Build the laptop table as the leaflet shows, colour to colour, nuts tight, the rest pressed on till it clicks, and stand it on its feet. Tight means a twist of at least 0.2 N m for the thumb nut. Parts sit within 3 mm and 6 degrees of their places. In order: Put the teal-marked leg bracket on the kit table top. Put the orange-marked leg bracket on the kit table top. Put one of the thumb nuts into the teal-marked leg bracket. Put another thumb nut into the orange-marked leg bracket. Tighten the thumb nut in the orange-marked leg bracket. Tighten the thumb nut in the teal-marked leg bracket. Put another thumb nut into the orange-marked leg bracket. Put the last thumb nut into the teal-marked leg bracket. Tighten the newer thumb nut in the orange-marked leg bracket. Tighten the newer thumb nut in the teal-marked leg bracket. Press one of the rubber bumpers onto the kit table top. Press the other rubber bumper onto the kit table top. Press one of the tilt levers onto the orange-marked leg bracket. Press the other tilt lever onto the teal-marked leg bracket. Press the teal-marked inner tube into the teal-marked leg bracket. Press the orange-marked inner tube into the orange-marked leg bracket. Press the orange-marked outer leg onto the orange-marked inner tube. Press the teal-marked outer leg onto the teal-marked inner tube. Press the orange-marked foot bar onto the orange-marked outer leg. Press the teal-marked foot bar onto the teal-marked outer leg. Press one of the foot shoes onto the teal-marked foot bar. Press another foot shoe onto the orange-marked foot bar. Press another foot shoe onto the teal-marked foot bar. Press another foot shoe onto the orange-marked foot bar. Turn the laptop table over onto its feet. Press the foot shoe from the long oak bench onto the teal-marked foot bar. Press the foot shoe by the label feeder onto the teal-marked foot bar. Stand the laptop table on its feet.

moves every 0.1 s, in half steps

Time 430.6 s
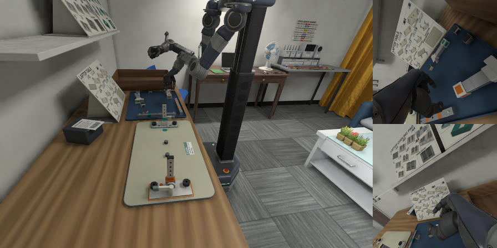C530 R444552573505535407400496493017t515524624i515569626m507544574r490540566l479539560e536568603 L476603546513593465593501538024t515480624i515426626m507456574r490460566l479461560e522557501

B503476500
B502481500
B502485500
B501490500
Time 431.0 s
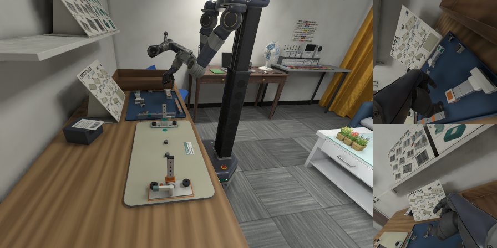C530 R442552581505535406400496493017t515524624i515569626m507544574r490540566l479539560e534568612 L473603555513593465593501538024t515480624i515426626m507456574r490460566l479461560e520557509

B501495500
hold
hold
hold
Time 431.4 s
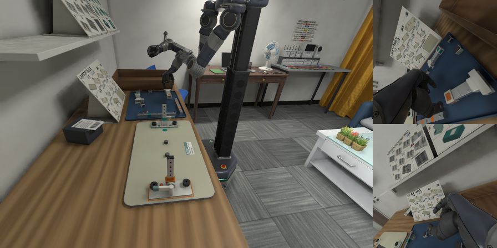C530 R441552583505535407400496493017t515524624i515569626m507544574r490540566l479539560e533568613 L473603556513593465593501538024t515480624i515426626m507456574r490460566l479461560e519557511

hold
hold
L498508540500520500500
L496518573501536498500
